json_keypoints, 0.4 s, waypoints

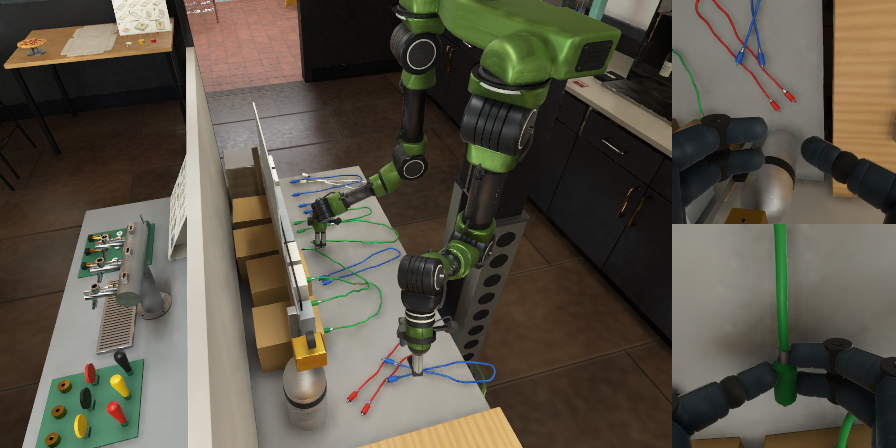R 371 -320 26, 8 0 -100, 6 100 1, 7, tips 0 -13 127, 12 11 130, -12 13 131. L 309 420 350, 0 -18 -98, 19 97 -18, 22, tips 0 20 130, 12 -19 131, -12 -20 130. Base. Camera 590 912 1229, -17 -73 -66, -97 25 -2
{"right": {"points": [361.2, -319.6, 145.9, 370.3, -333.1, 26.2, 372.0, -305.9, 26.4], "thumb": [0.0, -12.5, 126.5], "index": [11.5, 11.1, 129.7], "middle": [-11.5, 12.7, 130.7]}, "left": {"points": [309.5, 441.6, 468.4, 313.5, 440.6, 346.7, 305.5, 399.6, 354.1], "thumb": [0.0, 20.0, 129.6], "index": [11.5, -19.2, 130.6], "middle": [-11.5, -19.7, 130.5]}, "base": [0.0, 0.0, 0.000]}

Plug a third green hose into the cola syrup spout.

{"right": {"points": [357.3, -332.5, 232.4, 365.5, -342.1, 112.6, 366.1, -322.1, 112.7], "thumb": [0.0, 3.7, 115.3], "index": [11.5, -2.6, 121.3], "middle": [-11.5, -3.1, 121.1]}, "left": {"points": [309.8, 441.1, 468.4, 313.9, 440.2, 346.6, 305.9, 399.0, 354.1], "thumb": [0.0, 20.0, 129.7], "index": [11.5, -19.1, 130.7], "middle": [-11.5, -20.0, 130.3]}}
